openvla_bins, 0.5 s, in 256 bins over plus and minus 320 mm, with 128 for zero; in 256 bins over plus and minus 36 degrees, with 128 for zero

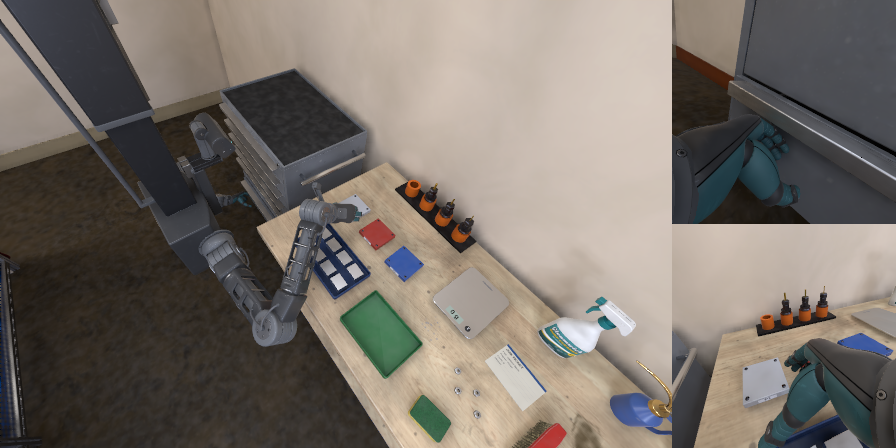R 17 -50 1058, -13 -2 99, 99 4 14, 96, tips 15 -12 123, 21 106 124, 4 106 125, -13 107 122. L -582 -149 1990, 75 46 47, -14 81 -58, 48, tips 15 -16 124, 24 -80 125, 6 -78 125, -10 -40 67. Base. Camera 1846, 5 -57 -82

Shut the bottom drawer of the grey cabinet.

128 128 128 128 128 128 255 128 128 128 128 128 128 128 128 128 128 128 128 135 124 131 128 128 128 131 128 128 128 128 129 128 128 128 128 128 128 128 128 128 128
